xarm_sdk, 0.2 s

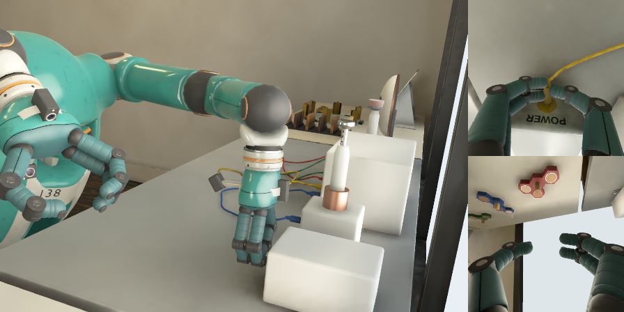R 509 -381 1003, 78 -25 -57, 30 95 1, 37, tips 0 -28 129, 12 27 130, -12 27 130. L 614 -114 854, 7 -8 -99, 2 100 -7, 3, tips 0 13 131, 12 -6 132, -12 -8 132. Base. Camera 811 -744 1189, -36 90 -25, 92 39 8
right.set_servo_cartesian([508.8, -380.8, 1003.1, 179.4, 55.1, 161.7])
right.set_gripper_position(250)
right.move_thumb(0.0, -27.5, 129.4)
right.move_index(11.5, 26.6, 130.4)
right.move_middle(-11.5, 26.6, 130.4)
left.set_servo_cartesian([614.3, -113.8, 854.2, -175.7, 4.0, 179.1])
left.set_gripper_position(18)
left.move_thumb(0.0, 12.9, 130.8)
left.move_index(11.5, -5.9, 131.9)
left.move_middle(-11.5, -7.8, 132.3)
base.move(0.0, 0.0, 0.0)

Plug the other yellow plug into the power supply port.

right.set_servo_cartesian([509.4, -380.9, 1002.8, 179.4, 55.1, 161.7])
right.set_gripper_position(247)
right.move_thumb(0.0, -27.3, 129.1)
right.move_index(11.5, 26.4, 130.3)
right.move_middle(-11.5, 26.4, 130.3)
left.set_servo_cartesian([620.1, -113.0, 853.2, -175.7, 4.1, 179.1])
left.set_gripper_position(0)
left.move_thumb(0.0, -14.1, 107.7)
left.move_index(11.5, 17.0, 114.8)
left.move_middle(-11.5, 16.2, 114.2)
base.move(0.1, 0.2, 0.0)
